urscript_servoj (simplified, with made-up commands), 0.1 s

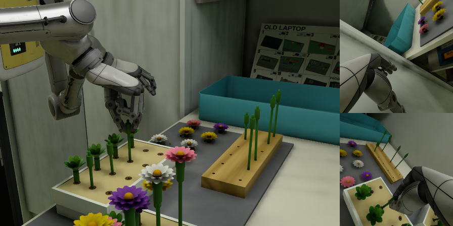R joints 47 83 -44 126 -119 62 -130, 522 -279 155, 4 2 -100, 98 17 4, 0, tips 17 40 135, 17 64 136, 7 48 72, -11 45 63. L joints -1 7 -45 139 -51 -110 26, 396 207 72, 11 37 -92, -95 -24 -21, 104, tips 9 10 133, 25 -112 135, 6 -113 135, -11 -113 131. Torso joints 713. Base. Camera 769 -1013 459, -19 92 -34, 98 20 -1
right: servoj([0.8141, 1.4503, -0.7689, 2.1912, -2.0734, 1.0818, -2.2622])
right: rq_move(255)
right: set_thumb([0.017, 0.040, 0.135])
right: set_index([0.017, 0.064, 0.136])
right: set_middle([0.007, 0.048, 0.072])
right: set_ring([-0.011, 0.045, 0.063])
left: servoj([-0.0112, 0.1178, -0.7773, 2.4303, -0.8859, -1.9259, 0.4460])
left: rq_move(0)
left: set_thumb([0.009, 0.010, 0.133])
left: set_index([0.025, -0.112, 0.135])
left: set_middle([0.006, -0.113, 0.135])
left: set_ring([-0.011, -0.113, 0.131])
set_torso([0.713])
set_base([0.000, 0.000, 0.0000])

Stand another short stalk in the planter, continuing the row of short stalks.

right: servoj([0.7943, 1.4368, -0.7794, 2.1904, -2.1069, 1.0706, -2.2516])
right: set_thumb([0.018, 0.048, 0.132])
right: set_index([0.018, 0.056, 0.134])
right: set_ring([-0.011, 0.045, 0.064])
set_base([0.000, 0.000, 0.0002])
